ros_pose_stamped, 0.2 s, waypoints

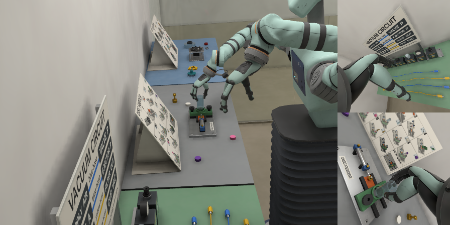R 478 -277 110, 3 -9 -100, 92 38 -1, 26, tips 13 20 104, 20 59 105, 6 58 105. L 401 520 441, 0 0 -100, -82 -57 0, 81, tips 13 10 103, 18 -89 104, 3 -90 105. Base. Camera 529 1565 922, 5 -90 -43, -100 -2 -7
right_pose: {position: {x: 0.4776, y: -0.2765, z: 0.1098}, orientation: {x: 0.556, y: 0.830, z: -0.029, w: 0.039}}
right_gripper: {position: 0.0262}
right_thumb: {thumb_x: 0.0130, thumb_y: 0.0196, thumb_z: 0.1042}
right_index: {index_x: 0.0199, index_y: 0.0590, index_z: 0.1051}
right_middle: {middle_x: 0.0055, middle_y: 0.0579, middle_z: 0.1049}
left_pose: {position: {x: 0.4006, y: 0.5202, z: 0.4412}, orientation: {x: -0.887, y: 0.461, z: 0.000, w: 0.001}}
left_gripper: {position: 0.0806}
left_thumb: {thumb_x: 0.0128, thumb_y: 0.0103, thumb_z: 0.1033}
left_index: {index_x: 0.0178, index_y: -0.0890, index_z: 0.1043}
left_middle: {middle_x: 0.0034, middle_y: -0.0895, middle_z: 0.1053}
base: {forward: 0.0000, left: 0.0000, turn_left: 0.000}

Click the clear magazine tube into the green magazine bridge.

right_pose: {position: {x: 0.4771, y: -0.2762, z: 0.1099}, orientation: {x: 0.556, y: 0.830, z: -0.027, w: 0.039}}
right_gripper: {position: 0.0112}
right_thumb: {thumb_x: 0.0160, thumb_y: 0.0436, thumb_z: 0.0962}
right_index: {index_x: 0.0189, index_y: 0.0476, index_z: 0.1021}
right_middle: {middle_x: 0.0051, middle_y: 0.0465, middle_z: 0.1006}
left_pose: {position: {x: 0.4006, y: 0.5201, z: 0.4412}, orientation: {x: -0.887, y: 0.461, z: 0.001, w: 0.001}}
left_thumb: {thumb_x: 0.0127, thumb_y: 0.0103, thumb_z: 0.1033}
base: {forward: 0.0002, left: 0.0001, turn_left: 0.000}
